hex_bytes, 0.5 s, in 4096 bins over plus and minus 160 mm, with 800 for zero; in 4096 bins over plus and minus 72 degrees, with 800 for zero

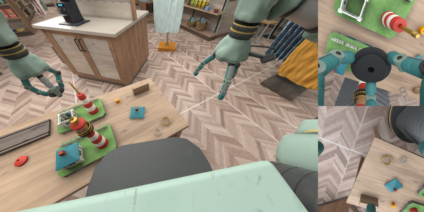R 217 257 324, 0 100 0, -92 0 -39, 142, tips 0 -82 147, 71 41 147, -71 41 147. L -435 311 324, 0 100 0, 11 0 99, 52, tips 0 34 145, 30 -17 146, -28 -17 146. Base. Camera 1339, 0 79 62, 100 0 0

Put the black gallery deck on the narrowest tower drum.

7FF7FB8028008008000008008008008008008008008008007EA93F7E7800800800BD8800800800800800800800800800800800800
